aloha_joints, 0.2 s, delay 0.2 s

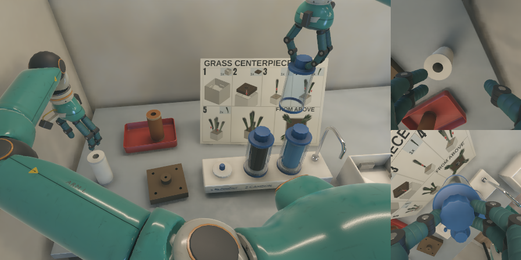R joints 113 48 -70 72 109 -108 -162, 494 -123 348, -1 0 -100, -81 -58 1, 32, tips 0 -24 145, 12 26 146, -12 23 146. L joints 87 82 -79 68 -77 89 58, 496 508 173, 0 -1 -100, 60 80 0, 74, tips 0 46 146, 12 -44 146, -12 -44 147. Torso joints 487. Base. Camera -93 254 710, 72 -10 -69, -17 -99 -4
[1.519, 1.430, -1.383, 1.185, -1.348, 1.551, 1.013, 0.58, 0.000, 0.046, 0.146, 0.012, -0.044, 0.146, -0.012, -0.044, 0.147, 1.978, 0.829, -1.230, 1.258, 1.902, -1.885, -2.833, 0.25, 0.000, -0.024, 0.145, 0.012, 0.026, 0.146, -0.012, 0.023, 0.146, 0.487, 0.000, 0.000, 0.000]

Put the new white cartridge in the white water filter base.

[1.471, 1.475, -1.389, 1.344, -1.357, 1.481, 1.110, 0.59, 0.000, 0.046, 0.146, 0.012, -0.045, 0.146, -0.012, -0.045, 0.147, 1.979, 0.829, -1.230, 1.257, 1.902, -1.886, -2.834, 0.13, 0.000, 0.003, 0.134, 0.012, -0.002, 0.135, -0.012, 0.000, 0.137, 0.487, 0.000, 0.000, 0.000]
